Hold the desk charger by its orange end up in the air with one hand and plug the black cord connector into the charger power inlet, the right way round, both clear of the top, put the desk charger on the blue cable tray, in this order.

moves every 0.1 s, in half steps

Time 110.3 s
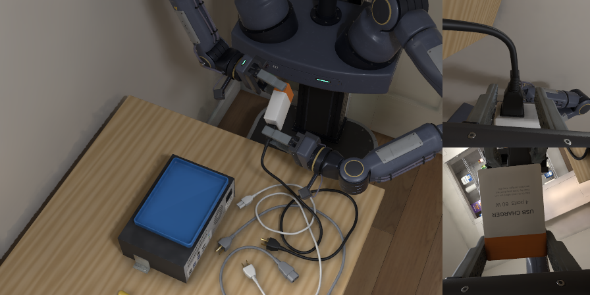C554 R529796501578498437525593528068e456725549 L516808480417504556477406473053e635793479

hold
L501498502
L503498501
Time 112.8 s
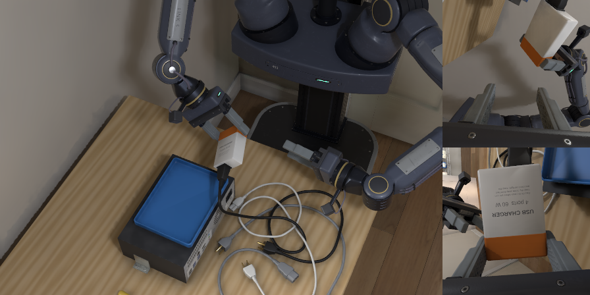C554 R497807475563570466429569512068e474711550 L528809470417504556477406473053e640793481

R457506469496488535500
R457506469496488533500
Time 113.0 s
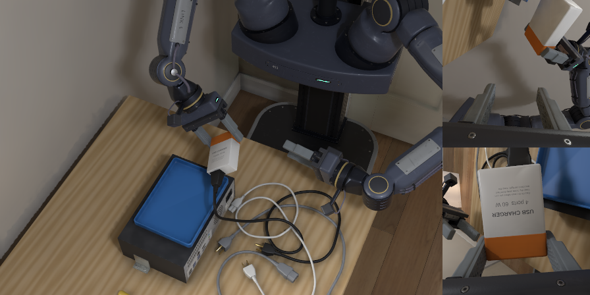C554 R492808471555578469420560508068e477712547 L528809470417504556477406473053e640793481

R454508469494488534500
R455508470496488535500e537508467
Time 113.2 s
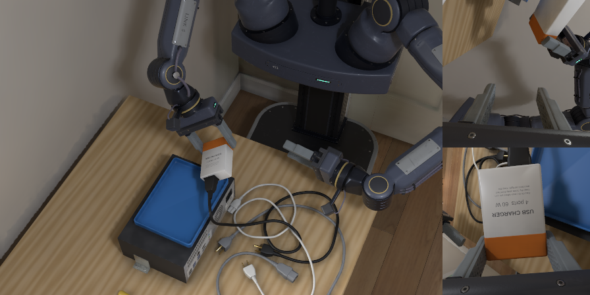C554 R487809468546583470413549503068e479712545 L528809470417504556477406473053e640793481

R456506468496488535500e548510462
R458506467495488536500e548514462
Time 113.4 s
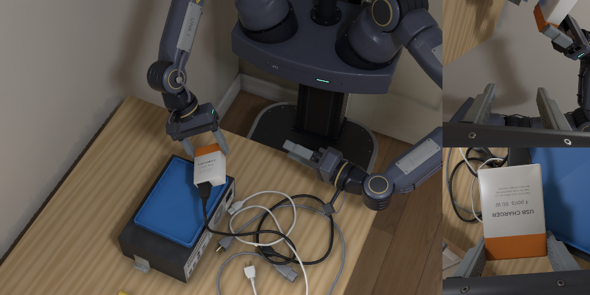C554 R483810464536589472407537498068e485713541 L528809470417504556477406473053e640792481

R454508469494488534500e545516463
R455508470496488533500e542520463
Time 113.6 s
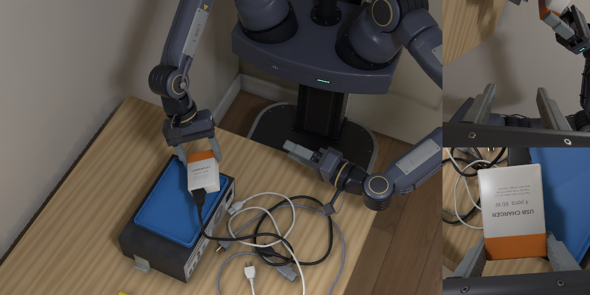C554 R478812460526593472403525492068e490715537 L528809470417504556477406473053e640793481

R458508471497488532500e540524463
R461506474497490530500e539524466
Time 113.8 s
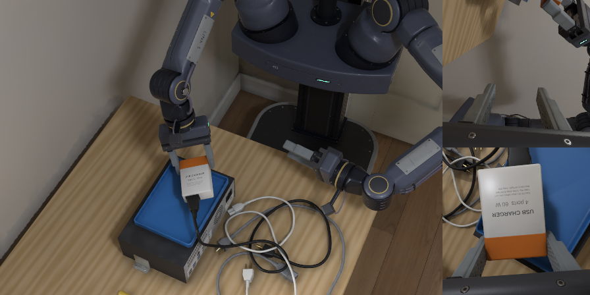C554 R473813457516595473402513487068e495717533 L528809470417504556477406473053e640793481

R468502480496492524500e532520474
R480500485496496515500e520516482
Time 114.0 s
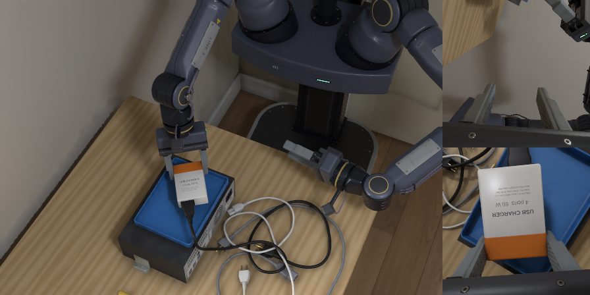C554 R470814454508596473401504484068e499719530 L528809470417504556477406473053e640792481

R490500494497498508500
hold
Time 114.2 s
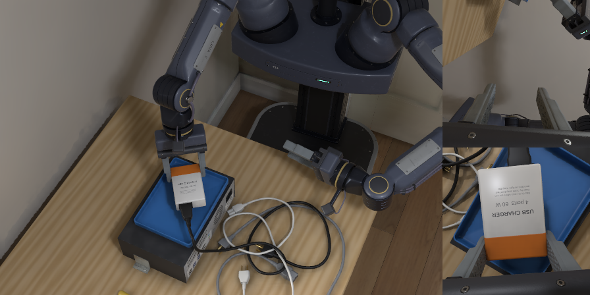C554 R469814453505596473402500482068e500720529 L528809470417504556477406473053e640793481

hold
L499498503
R499496503
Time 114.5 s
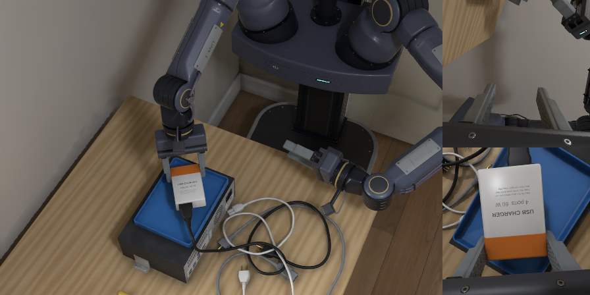C554 R468814453505596473402500482068e500720529 L528809470417504556477406473053e640793481

R497496504
L497498504
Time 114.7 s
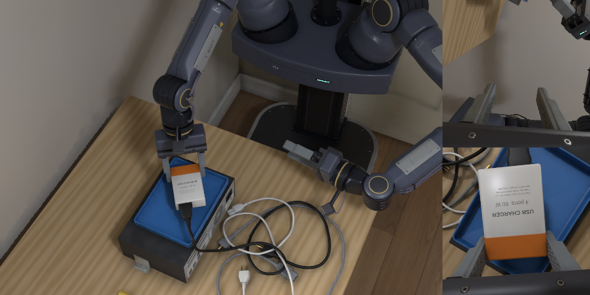C554 R468814453505596473402500482068e500720529 L528809470417504556477406473053e640793481

R497498504
hold
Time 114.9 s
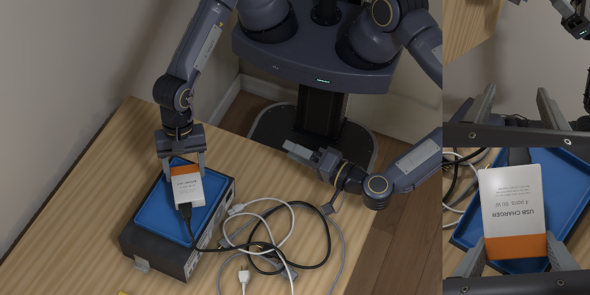C554 R468814453505596473402500482068e500720530 L528809470417504556477406473053e640792481

hold
R498496501
R498502501
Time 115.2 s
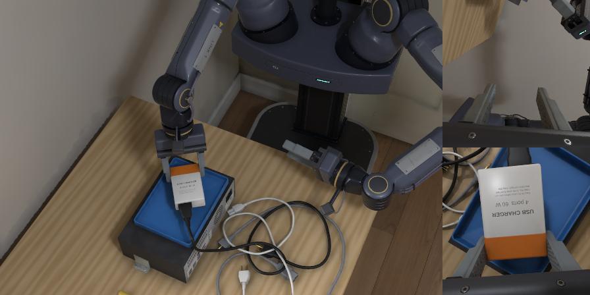C554 R468814453505596473402500482068e500720530 L528809470417504556477406473053e640792481

R498516501e509514487
R499526503497502499500e513520481
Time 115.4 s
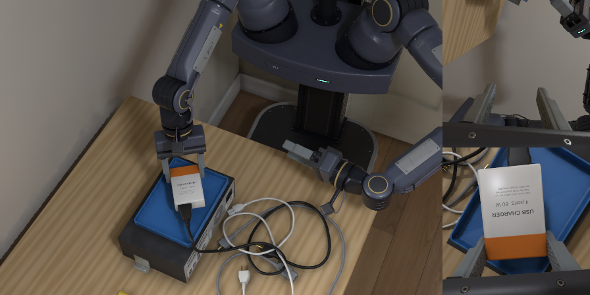C554 R468816453505596473402500482068e500721528 L528809470417504556477406473053e640793481

R499532503e503518483
R498528501
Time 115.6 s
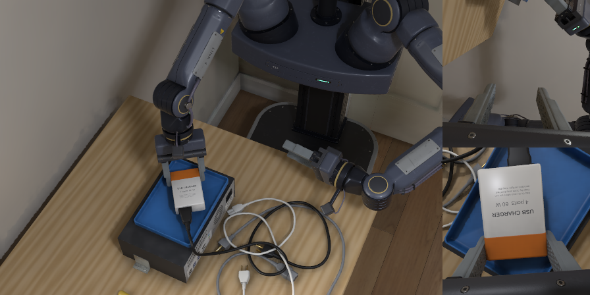C554 R468820453505596472401501483068e501723527 L528809470417504556477406473053e640792481

R497520504
R499510503
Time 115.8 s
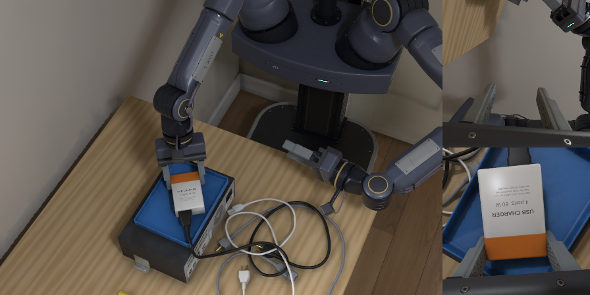C554 R468822453505596472401500483068e501724526 L528809470417504556477406473053e640792481

hold
hold
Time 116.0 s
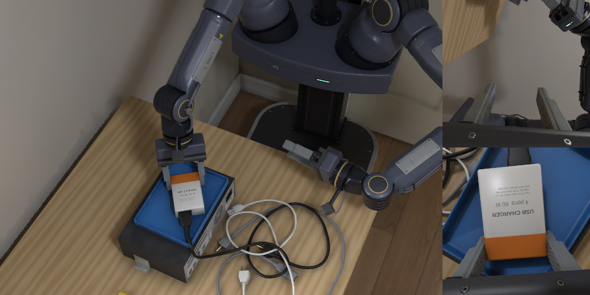C554 R468823453505596472401500483068e501725526 L528809470417504556477406473053e640792481

hold
hold
R501500502498500501514
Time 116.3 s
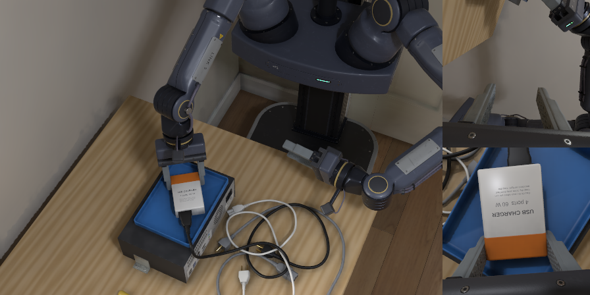C554 R468823453505596472401500483068e501725526 L528809470417504556477406473053e640792481

hold
hold
